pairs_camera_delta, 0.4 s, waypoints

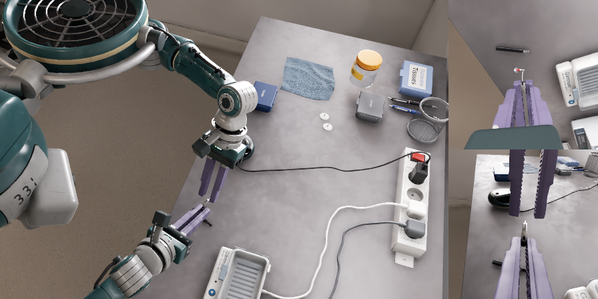R -49 134 934, 50 -38 78, 83 46 -31, 6. L -32 91 914, -25 80 55, 83 47 -30, 16. Camera 909, 4 -60 -80

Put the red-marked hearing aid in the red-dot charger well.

R: position x=+0 y=+0 z=+0 rotation rx=+0.0 ry=+0.0 rz=+0.1 grip=-1 | L: position x=-3 y=+13 z=+8 rotation rx=-0.5 ry=-0.4 rz=+0.3
